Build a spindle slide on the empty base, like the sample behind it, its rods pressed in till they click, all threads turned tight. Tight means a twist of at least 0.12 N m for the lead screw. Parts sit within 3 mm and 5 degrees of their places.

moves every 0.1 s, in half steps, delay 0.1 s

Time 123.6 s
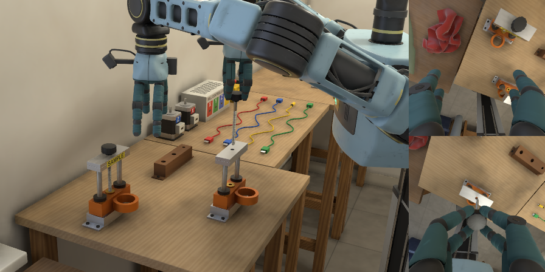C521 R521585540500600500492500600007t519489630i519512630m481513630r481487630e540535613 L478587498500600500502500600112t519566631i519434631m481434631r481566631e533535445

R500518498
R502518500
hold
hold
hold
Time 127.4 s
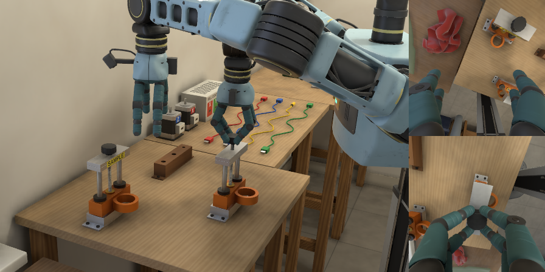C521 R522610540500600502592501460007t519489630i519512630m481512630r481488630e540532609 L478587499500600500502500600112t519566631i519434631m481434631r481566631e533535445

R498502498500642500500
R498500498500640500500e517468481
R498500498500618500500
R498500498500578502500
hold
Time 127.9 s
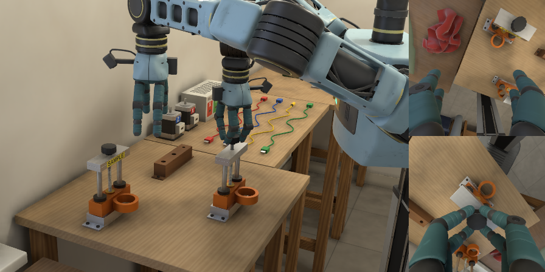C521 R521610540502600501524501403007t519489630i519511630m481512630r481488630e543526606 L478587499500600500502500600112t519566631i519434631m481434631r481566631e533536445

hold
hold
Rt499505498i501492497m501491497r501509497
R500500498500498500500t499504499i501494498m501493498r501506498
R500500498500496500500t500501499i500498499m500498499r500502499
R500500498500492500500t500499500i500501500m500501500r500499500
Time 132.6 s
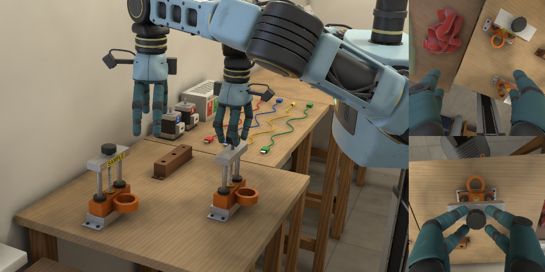C521 R522610540500600500454500411027t519479631i519521631m481521631r481479631e534553615 L478587498500600500502500600112t519566631i519434631m481434631r481566631e533536445

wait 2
Rt500510500i500495500m500490500r500506499
hold
Rt500505500i500495500m500494500r500506500
Rt500501500i500495500m500496500r500505500
Rt500499500i500495500m500501500r500504500
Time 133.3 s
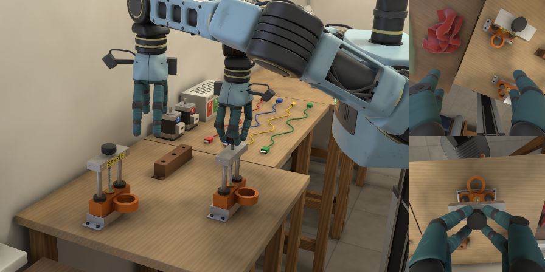C521 R522610540500600500454500411014t519486631i519516631m481514631r481485631e534553615 L478587498500600500502500600112t519566631i519434631m481434631r481566631e533536445

Rt500501500i500499500m500499500r500501500
Rt500505499i500495498m500493498r500505498
Rt500506498i500494497m500491497r500507497
R502500500500522500500i500493497
R502500500500564500500
R502500500500604500500i500495498
R502500500500628500500
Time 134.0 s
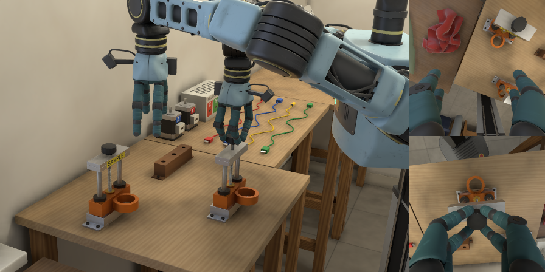C521 R522610540500600500439500420009t519488631i519513630m481513631r481487630e534553615 L478587498500600500502500600112t519566631i519434631m481434631r481566631e533536445

R502500500500636500500i500494498m500492497r500507497e502486496
R502498500500640500500t500505498i500493497m500491496r500508497
R502498500500640500500t500506498i500492497m500490496r500509497
R502498500500642500500e504480496
R504498500500642500500
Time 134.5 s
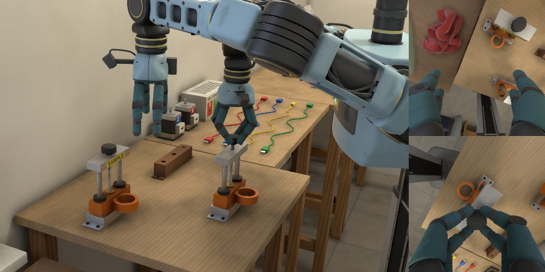C521 R522610540500600500400500501008t519488630i519512630m481512630r481487630e535550615 L478587498500600500502500600112t519566631i519434631m481434631r481566631e533535445

R502498500500642500500
R504498500500642500500
R502498500500640500500e506478496
R502498500500640500500
R502498500500640500500
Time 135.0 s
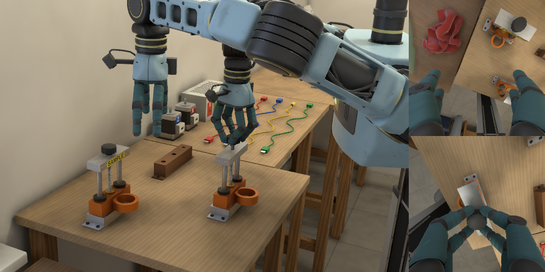C521 R522610540500600500444500583008t519489630i519512630m481512630r481488630e536546614 L478587498500600500502500600112t519566631i519434631m481434631r481566631e533535445

R502498500500642500500
R502498500500642500500e506478494
R502498500500642500500
R502498500502642500500
R502498500502640500500
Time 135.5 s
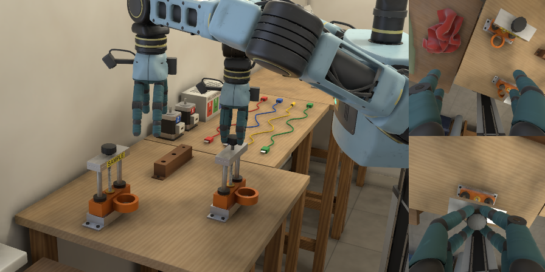C521 R522610540500600500536500593008t519489630i519512630m481512630r481488630e537542613 L478587498500600500502500600112t519566631i519434631m481434631r481566631e533535445

R502498500500640500500e507474489
R502498500500640500500
R504498500500642500500
R504498500500642500500
R502498500500642500500e511470487
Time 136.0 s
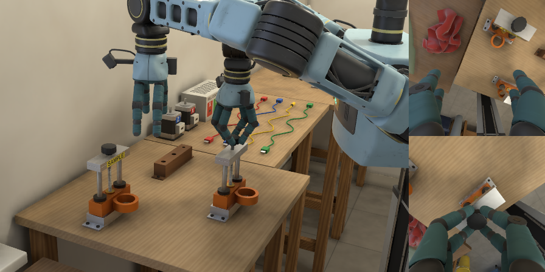C521 R522611540500600500597500524008t519489630i519512630m481512630r481488630e538537612 L478587498500600500502500600112t519566631i519434631m481434631r481566631e533535445

R502498500500642500500
R502498500500640500500
R502498500500640500500
R502498500500640500500
R502498500500642500500
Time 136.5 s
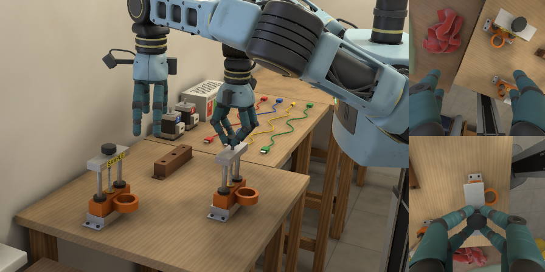C521 R522611540500600500576500435008t519489630i519512630m481512630r481488630e541531609 L478587498500600500502500600112t519566631i519434631m481434631r481566631e533535445

R502498500500642500500e517464479
R502498500500618500500
R502498500500578500500
hold
Rt499504498i501495498m501491496r501507497
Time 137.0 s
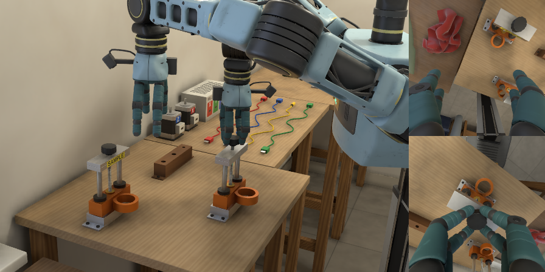C521 R522611540500600500506500400008t519489630i519512630m481512630r481488630e544525606 L478587498500600500502500600112t519566631i519434631m481434631r481566631e533535445

Rt499503499i501497499m501493498r501505498
Ri501496499r501505498
Rt500502499i501497499m501495498r501504498
R502498500500498500500t500501499i500499499m500498499r500502499
R502498500500494500500t500499500i500501500m500501500r500499500
R502498500500480500500t500497500i500503500m500503500r500497500
